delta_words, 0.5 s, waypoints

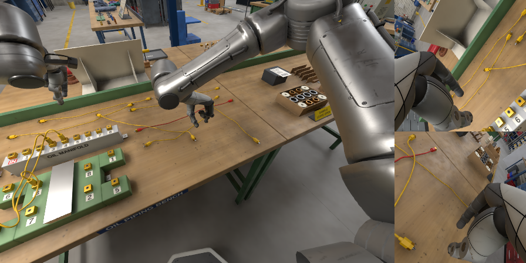R 17 408 447, 11 98 -15, 84 -1 54, 15, tips 15 28 135, 16 73 136, 6 47 80, -11 44 71. L -435 284 428, -29 95 -11, 33 -1 -94, 16, tips 15 -28 134, 16 -73 135, 7 -47 80, -11 -43 71. Base. Head -9 46. Camera 537, 0 72 69, 100 0 0

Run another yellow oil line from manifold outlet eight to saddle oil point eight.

R left 17 down 60 near 6 cw 4 tipleft 1t500500500i500500500m500500500r500500500 L right 1 close 1t500500500i500500500m500500500r500500499 B500501500
